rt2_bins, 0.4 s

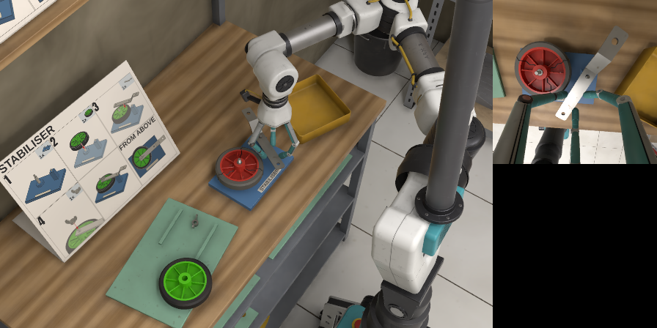R 464 -142 875, 0 0 -100, -46 -89 0, 35, tips 0 -23 201, 21 14 199, -20 13 199. Camera -55 761 2287, 32 -48 -82, -83 -55 0

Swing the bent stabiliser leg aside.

0 128 128 135 128 128 128 188 128 122 127 133 131 127 124 131 128
